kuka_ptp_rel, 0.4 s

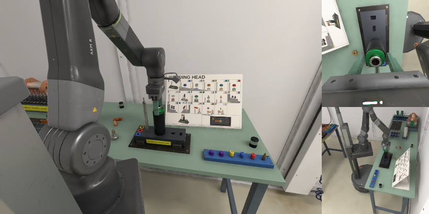R joints 33 24 108 0 48 82, 333 -251 188, 0 0 -100, -91 42 0, 59. Torso joints 495. Base. Camera -247 -154 504, 87 -16 -46, -22 -97 -6

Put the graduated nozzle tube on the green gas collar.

PTP_REL {A1 -1.45, A2 -3.47, A3 -1.78, A4 0.01, A5 5.38, A6 -1.04}
GRIP(53.6)
